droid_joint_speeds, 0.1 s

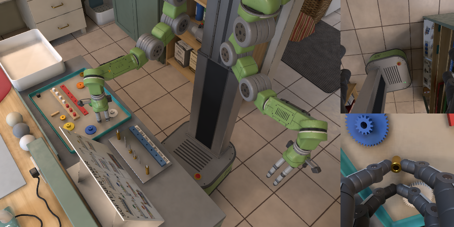R joints 1 -10 68 41 137 123 -104, 523 -206 32, 0 0 -100, -50 -87 0, 8, tips 18 -13 146, 18 11 146, -18 4 146, -18 -7 146. L joints 65 -23 85 52 119 149 -144, 245 555 125, 0 0 -100, 96 -29 0, 126, tips 18 74 147, 18 -74 147, -18 -74 147, -18 74 147. Torso joints 787. Base. Camera 975 592 1135, -48 -42 -77, -68 74 2

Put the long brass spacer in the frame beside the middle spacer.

[0.00, -0.06, 0.25, -0.02, -0.16, 0.26, -0.16, 1.00, 0.000, 0.000, 0.000, 0.000, 0.000, 0.000, 0.000, 0.000, 0.000, 0.000, 0.000, 0.000, 0.00, 0.00, 0.00, 0.00, 0.00, 0.00, 0.00, 0.00, 0.000, 0.000, 0.000, 0.000, 0.000, 0.000, 0.000, 0.000, 0.000, 0.000, 0.000, 0.000, 0.001, 0.000, 0.000, 0.00]
